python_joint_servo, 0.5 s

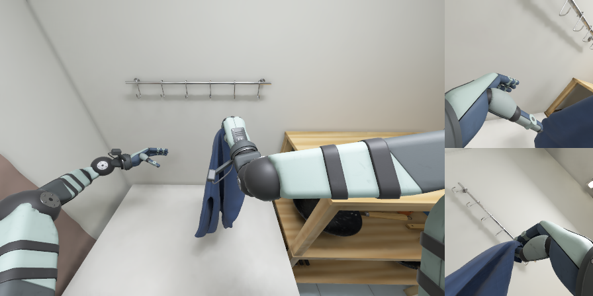R joints 146 15 62 122 60 62 6, 544 -6 592, 89 19 -42, 40 11 91, 0, tips 12 31 105, 18 44 106, 3 44 107, -10 39 103. L joints 106 38 7 48 -70 -23 42, 638 264 400, -2 -96 -27, -100 2 0, 81, tips 13 10 103, 18 -89 104, 3 -89 105, -11 -90 102. Torso joints 796. Base. Head 0 35. Camera 143 4 806, 81 0 -58, 0 -100 0
right.servo_j([2.554, 0.261, 1.074, 2.127, 1.040, 1.088, 0.103])
right.gripper.move(0.000)
right.move_thumb(0.012, 0.031, 0.105)
right.move_index(0.018, 0.044, 0.106)
right.move_middle(0.003, 0.044, 0.107)
right.move_ring(-0.010, 0.039, 0.103)
left.servo_j([1.858, 0.661, 0.130, 0.835, -1.230, -0.401, 0.729])
left.gripper.move(0.081)
left.move_thumb(0.013, 0.010, 0.103)
left.move_index(0.018, -0.089, 0.104)
left.move_middle(0.003, -0.089, 0.105)
left.move_ring(-0.011, -0.090, 0.102)
torso.move(0.796)
base.move(0.000, 0.000, 0.000)
head.move(0.001, 0.618)

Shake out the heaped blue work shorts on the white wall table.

right.servo_j([2.561, 0.431, 0.717, 2.068, -0.131, 0.900, -0.801])
right.move_thumb(0.020, 0.074, 0.075)
right.move_index(0.014, 0.016, 0.089)
right.move_middle(0.005, 0.026, 0.097)
right.move_ring(-0.010, 0.039, 0.102)
left.servo_j([1.977, 0.625, -0.071, 0.982, -1.213, -0.362, 0.570])
head.move(0.001, 0.621)
